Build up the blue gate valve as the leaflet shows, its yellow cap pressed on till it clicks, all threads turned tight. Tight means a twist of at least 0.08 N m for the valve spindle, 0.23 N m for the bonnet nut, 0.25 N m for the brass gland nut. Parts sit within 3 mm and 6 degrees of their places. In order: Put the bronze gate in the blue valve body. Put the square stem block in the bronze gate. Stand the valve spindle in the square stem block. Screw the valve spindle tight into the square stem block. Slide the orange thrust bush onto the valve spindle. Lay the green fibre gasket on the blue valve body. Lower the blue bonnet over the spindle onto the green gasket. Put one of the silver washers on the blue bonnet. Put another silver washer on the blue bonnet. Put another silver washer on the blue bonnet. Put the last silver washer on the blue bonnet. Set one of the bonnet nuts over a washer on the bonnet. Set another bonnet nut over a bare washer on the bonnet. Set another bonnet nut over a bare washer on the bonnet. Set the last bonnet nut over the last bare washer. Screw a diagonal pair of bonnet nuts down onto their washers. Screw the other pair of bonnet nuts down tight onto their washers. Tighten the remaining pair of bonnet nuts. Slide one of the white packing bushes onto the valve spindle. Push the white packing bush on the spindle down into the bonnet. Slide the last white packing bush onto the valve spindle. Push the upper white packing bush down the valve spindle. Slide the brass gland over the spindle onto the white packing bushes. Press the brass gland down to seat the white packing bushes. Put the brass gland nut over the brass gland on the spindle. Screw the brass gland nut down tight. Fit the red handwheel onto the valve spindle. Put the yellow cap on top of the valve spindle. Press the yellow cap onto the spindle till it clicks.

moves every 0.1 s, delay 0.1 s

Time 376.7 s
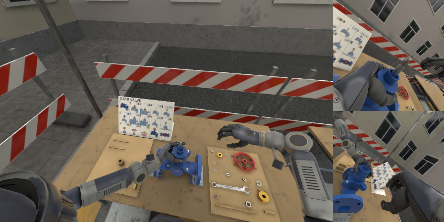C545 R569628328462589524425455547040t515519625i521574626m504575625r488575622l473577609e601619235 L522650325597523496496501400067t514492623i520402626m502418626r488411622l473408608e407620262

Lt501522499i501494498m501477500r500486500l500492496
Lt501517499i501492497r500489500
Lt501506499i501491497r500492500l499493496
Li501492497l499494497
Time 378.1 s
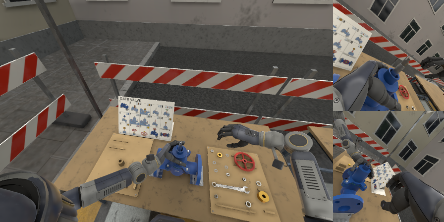C545 R569628328462589524425455547040t515519625i521574626m504575625r488575622l473577609e601619235 L522650325597524496496501400096t515512623i521395624m503394626r487393622l472396602e407620262

L490497500
L480495500
L471492500
L466491500
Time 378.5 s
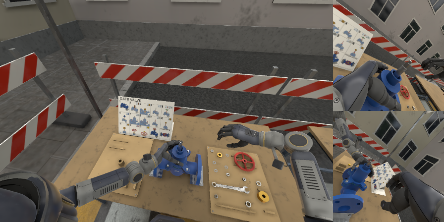C545 R569628328461589524425454547040t515519625i521574626m504575625r488575622l473577609e601619235 L517649326597524496496501400096t515512623i521395624m503394626r487393622l472396602e403617263

L468491501
L475493500
L486496499
L494498499
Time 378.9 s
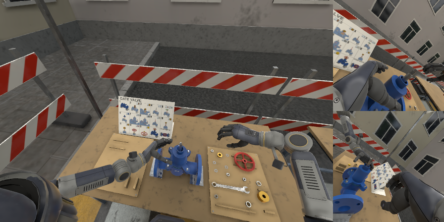C545 R569628328462589524425455547040t515519625i521574626m504575625r488575622l473577609e601619235 L504646326597524496496501400096t515512623i521395624m503394626r487393622l472396602e393605265

L498499499
hold
hold
hold
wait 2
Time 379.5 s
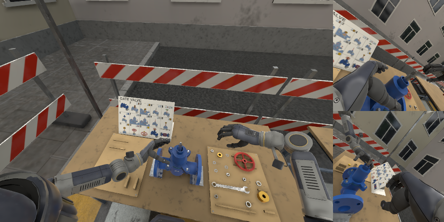C545 R569628328462589524425455547040t515519625i521574626m504575625r488575622l473577609e601619235 L503645326597523496496501400096t515512623i521395624m503394626r487393622l472396602e392603266

hold
L500500500
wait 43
L499500501501499502500e500500502
L498502504502499504500e500500501
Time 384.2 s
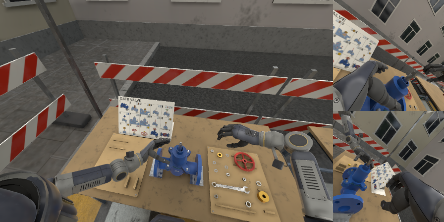C545 R569628328462589524425455547040t515519625i521574626m504575625r488575622l473577609e601619235 L503645326597523496496501400096t515512623i521395624m503394626r487393622l472396602e392603266

L496503507504499506500e501502498
L495503509505498509500e501503495
L493504511505498511500
L491504512506499513500
